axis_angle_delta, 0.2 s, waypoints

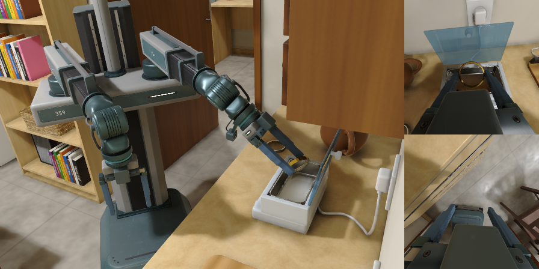R 636 -20 43, 0 0 -100, 0 -100 0, 80. L 721 383 128, 54 55 -64, 71 -70 0, 64. Camera 1373 26 625, -85 18 -49, 25 96 -9

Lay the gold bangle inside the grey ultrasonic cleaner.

right position: 0.0 0.0 0.0
left position: 0.1 0.1 -2.2; rotation: -0.71 0.70 0.00 7.4; gripper: 5.4
